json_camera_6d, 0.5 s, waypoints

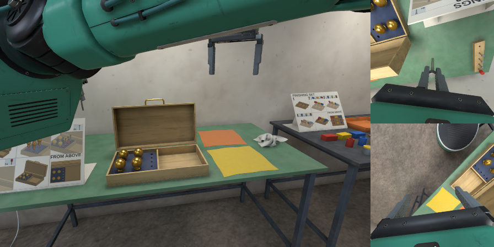R 130 -146 507, 2 95 30, -87 -13 48, 110. L -532 -129 940, 6 87 50, -97 -6 24, 16. Base. Camera 494, -2 -95 -30
{"right": {"position": [0.130, -0.146, 0.507], "rotation": [-0.497, 0.269, -0.825, -0.868, -0.134, 0.479], "gripper": 0.110}, "left": {"position": [-0.532, -0.129, 0.940], "rotation": [-0.238, 0.495, -0.835, -0.969, -0.064, 0.239], "gripper": 0.016}, "base": [0.000, 0.000, 0.000]}

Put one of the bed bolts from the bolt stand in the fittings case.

{"right": {"position": [0.131, -0.145, 0.507], "rotation": [-0.497, 0.270, -0.825, -0.868, -0.135, 0.478], "gripper": 0.110}, "left": {"position": [-0.370, -0.110, 0.881], "rotation": [-0.239, 0.495, -0.836, -0.969, -0.061, 0.241], "gripper": 0.010}, "base": [0.000, 0.000, 0.000]}
